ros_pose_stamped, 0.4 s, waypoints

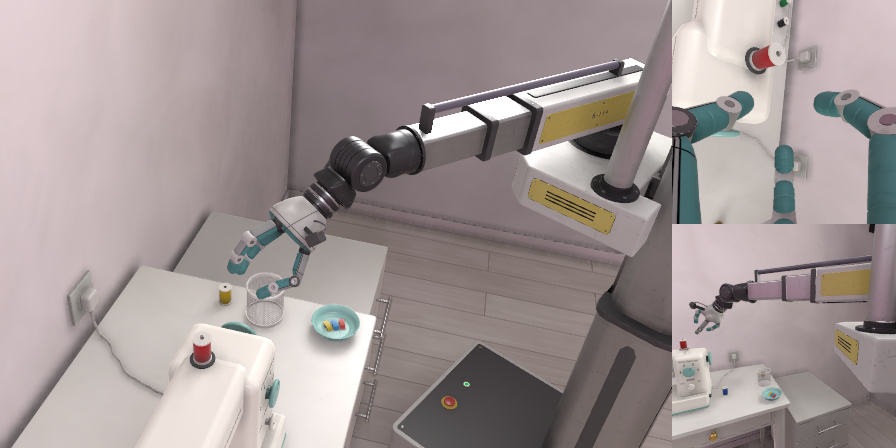R 290 802 1154, 21 77 -60, 89 11 44, 55, tips 0 -36 147, 31 18 146, -31 18 146. Camera -318 1401 1893, 48 -65 -59, -76 -64 8
pose: {position: {x: 0.2899, y: 0.8015, z: 1.1541}, orientation: {x: -0.522, y: -0.727, z: -0.418, w: 0.158}}
gripper: {position: 0.0552}
thumb: {thumb_x: 0.0000, thumb_y: -0.0360, thumb_z: 0.1468}
index: {index_x: 0.0306, index_y: 0.0179, index_z: 0.1463}
middle: {middle_x: -0.0306, middle_y: 0.0179, middle_z: 0.1463}

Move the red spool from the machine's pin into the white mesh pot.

pose: {position: {x: 0.2656, y: 0.8316, z: 1.1623}, orientation: {x: -0.534, y: -0.706, z: -0.429, w: 0.178}}
gripper: {position: 0.0553}
thumb: {thumb_x: 0.0000, thumb_y: -0.0360, thumb_z: 0.1469}
index: {index_x: 0.0308, index_y: 0.0182, index_z: 0.1464}
middle: {middle_x: -0.0309, middle_y: 0.0181, middle_z: 0.1464}
